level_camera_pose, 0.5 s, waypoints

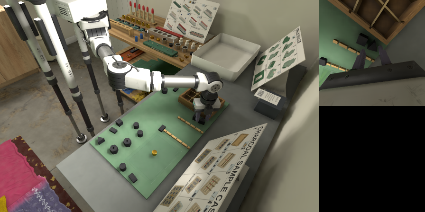R 218 678 564, 0 100 0, 100 0 9, 38. Base. Camera 1526, 1 72 69, 100 -2 0
R555670391500600500600500509038 B500500500

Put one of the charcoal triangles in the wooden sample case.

R555671391500600500600500509026
